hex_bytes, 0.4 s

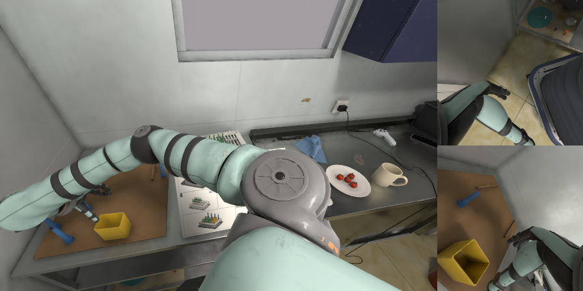R -363 518 289, 34 94 5, -14 0 99, 78, tips 12 -6 105, 18 85 106, 3 84 105. L -210 961 -278, 69 72 5, 73 -68 -10, 81, tips 13 10 103, 18 -89 104, 3 -90 105. Base. Head -59 40. Camera 1498, 2 66 75, 100 -3 0

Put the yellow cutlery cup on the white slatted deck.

906787A287F87EB80E0A4800800800800800800800800800800800800800800800000800800800800800800800800800800800800800800
